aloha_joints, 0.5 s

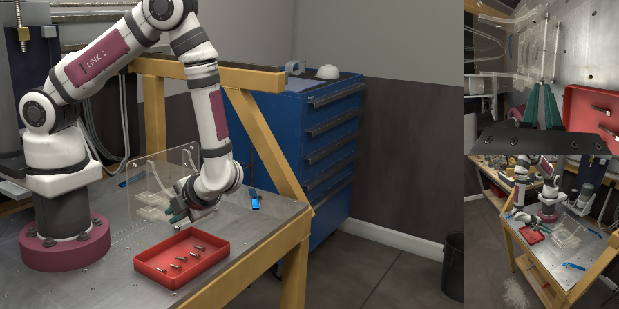R joints 70 48 121 15 70 71, 173 -128 46, 25 73 -63, -7 -64 -77, 9. Camera -449 -737 483, 76 56 -33, 59 -81 1
[1.220, 0.835, 2.113, 0.262, 1.222, 1.234, 0.12]

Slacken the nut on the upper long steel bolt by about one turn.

[1.117, 0.574, 2.386, 0.506, 0.782, 1.303, 0.00]
